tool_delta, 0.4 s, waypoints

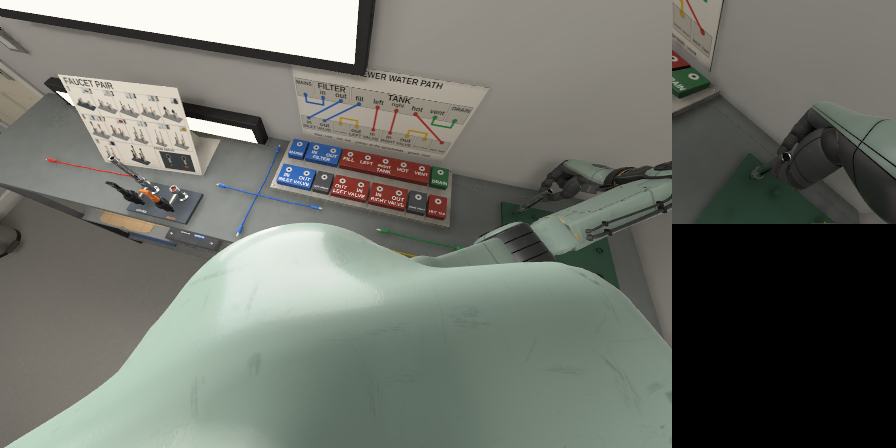R 647 587 367, 1 100 0, 15 0 99, 4, tips 20 39 148, 22 71 150, 8 53 77, -13 51 68. Base. Camera 1641, 0 91 41, 100 0 0

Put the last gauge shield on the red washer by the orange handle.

R537501472497501497496t502515495i502485495m500500500r500500500 B500500500
